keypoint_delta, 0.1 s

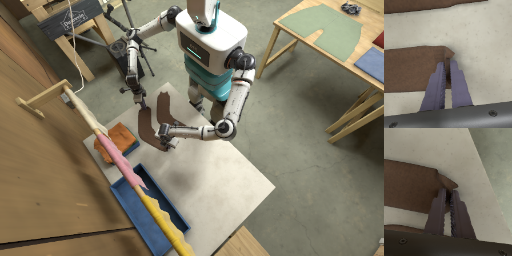R -366 1138 689, 1 99 -10, -10 11 99, 10. L -189 1138 408, -9 99 5, 88 10 -47, 10. Base. Camera 1152, -3 91 42, 100 4 0

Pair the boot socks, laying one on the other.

R500503498499501505500500496 L497502501496500502504501498 B500500500
